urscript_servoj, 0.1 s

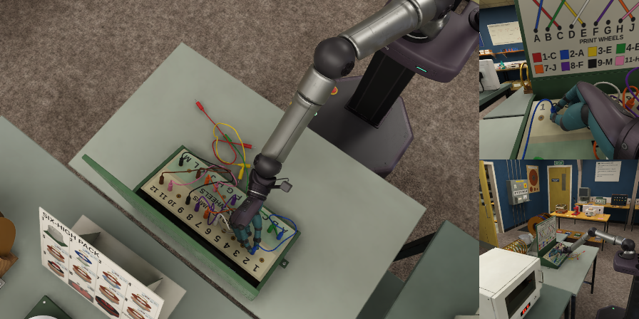R joints 17 83 12 55 -49 -37 67, 841 -12 928, 54 61 -58, 84 -35 41, 0, tips 19 35 125, 16 55 126, 7 45 63, -10 43 56, -22 42 51. Torso joints 789. Base. Camera 993 70 2192, -25 -20 -95, -60 80 -1
servoj([0.2909, 1.4530, 0.2132, 0.9549, -0.8494, -0.6528, 1.1771])
rq_move(255)
set_thumb([0.019, 0.035, 0.125])
set_index([0.016, 0.055, 0.126])
set_middle([0.007, 0.045, 0.063])
set_ring([-0.010, 0.043, 0.056])
set_little([-0.022, 0.042, 0.051])
set_torso([0.789])
set_base([0.000, 0.000, 0.0000])

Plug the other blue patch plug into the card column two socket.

servoj([0.2913, 1.4294, 0.2141, 0.9630, -0.9057, -0.6112, 1.2550])
rq_move(254)
set_thumb([0.017, 0.060, 0.115])
set_index([0.021, 0.030, 0.115])
